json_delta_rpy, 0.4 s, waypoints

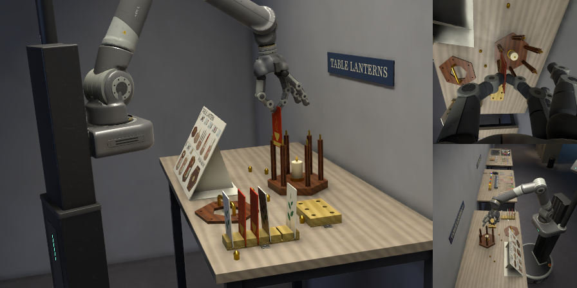R 598 -104 301, 12 -2 -99, 97 -21 12, 0, tips 0 -12 175, 30 94 176, 0 9 178, -30 95 176. Base. Camera -483 -1592 614, 48 85 -23, 86 -50 -6

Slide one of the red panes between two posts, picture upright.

{"arm": {"position": {"x": 0.6, "y": -0.9, "z": -73.3}, "rotation": {"roll": 0.0, "pitch": 0.0, "yaw": 0.5}, "thumb": {"thumb_x": 0.0, "thumb_y": 10.4, "thumb_z": -4.9}, "index": {"index_x": 0.0, "index_y": 0.1, "index_z": -0.1}, "middle": {"middle_x": 0.0, "middle_y": -17.0, "middle_z": -8.1}, "ring": {"ring_x": 0.0, "ring_y": -0.4, "ring_z": 0.2}}}
